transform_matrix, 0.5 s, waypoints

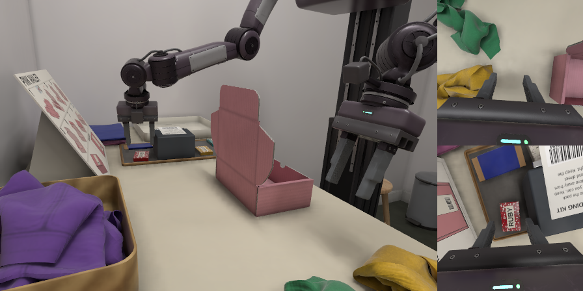R 517 -319 65, -10 -22 -97, -93 38 1, 58. L 379 279 126, 34 -6 -94, -18 -98 0, 50. Base. Camera 768 503 290, -53 -81 -27, -84 54 4
right matrix: -0.363 -0.927 -0.097 0.517 -0.900 0.376 -0.221 -0.319 0.241 0.008 -0.971 0.065; gripper: 0.058
left matrix: 0.925 -0.176 0.336 0.379 -0.165 -0.984 -0.060 0.279 0.342 0.000 -0.940 0.126; gripper: 0.050
base: 0.000 0.000 0.000

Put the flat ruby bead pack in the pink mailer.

right matrix: -0.364 -0.927 -0.092 0.517 -0.900 0.375 -0.221 -0.318 0.239 0.002 -0.971 0.023
left matrix: 0.925 -0.176 0.337 0.378 -0.165 -0.984 -0.060 0.279 0.342 0.000 -0.940 0.126
